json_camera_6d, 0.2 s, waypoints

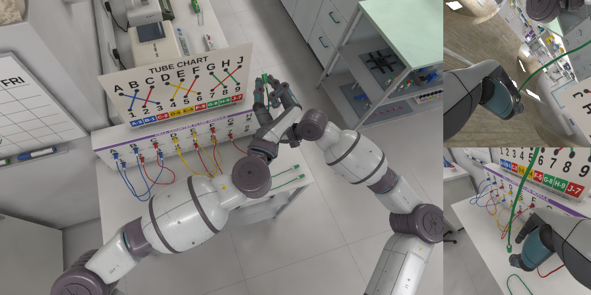R 140 45 997, -23 77 59, -75 -52 40, 17, tips 21 32 153, 23 84 155, 8 54 93. L 114 -163 659, -29 -92 26, -96 28 -8, 1, tips 21 -42 153, 24 -70 155, 9 -56 78. Base. Camera 2002, 0 -44 -90
{"right": {"position": [0.140, 0.045, 0.997], "rotation": [-0.617, 0.353, -0.704, -0.753, -0.525, 0.396], "gripper": 0.017, "thumb": [0.021, 0.032, 0.153], "index": [0.023, 0.084, 0.155], "middle": [0.008, 0.054, 0.093]}, "left": {"position": [0.114, -0.163, 0.659], "rotation": [0.000, 0.275, 0.962, -0.957, 0.279, -0.080], "gripper": 0.001, "thumb": [0.021, -0.042, 0.153], "index": [0.024, -0.070, 0.155], "middle": [0.009, -0.056, 0.078]}, "base": [0.000, 0.000, 0.000]}

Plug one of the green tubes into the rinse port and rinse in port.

{"right": {"position": [0.130, 0.057, 0.991], "rotation": [-0.593, 0.354, -0.723, -0.758, -0.549, 0.352], "gripper": 0.009, "thumb": [0.021, 0.037, 0.153], "index": [0.023, 0.077, 0.155], "middle": [0.008, 0.054, 0.093]}, "left": {"position": [0.115, -0.163, 0.659], "rotation": [0.000, 0.274, 0.962, -0.957, 0.279, -0.079], "gripper": 0.000, "thumb": [0.025, -0.055, 0.149], "index": [0.027, -0.056, 0.150], "middle": [0.009, -0.056, 0.079]}, "base": [0.000, 0.000, 0.000]}
